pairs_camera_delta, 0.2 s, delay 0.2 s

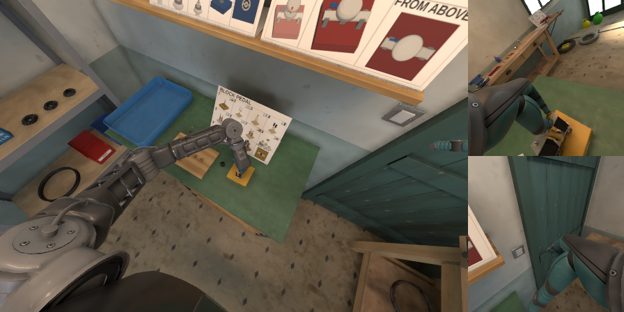R 415 -17 269, 0 -15 99, 100 1 0, 96, tips 15 -12 123, 21 106 124, 4 106 125, -13 107 122. L 26 63 754, 0 43 90, -47 -79 38, 3, tips 15 -34 123, 16 -59 124, 6 -44 63, -10 -43 56. Base. Head 31 64. Camera 846, 0 -44 -90

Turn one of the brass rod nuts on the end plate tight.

R: position x=-1 y=+0 z=+0 | L: position x=-1 y=+0 z=+1 rotation rx=+0.1 ry=-22.2 rz=-46.5 grip=+1 thumb thumb_x=+0 thumb_y=+0 thumb_z=+1 index index_x=+0 index_y=-1 index_z=+0 middle middle_x=+0 middle_y=+0 middle_z=+11 ring ring_x=+0 ring_y=+2 ring_z=+10 | base forward=+0 left=+0 turn_left=+0.0
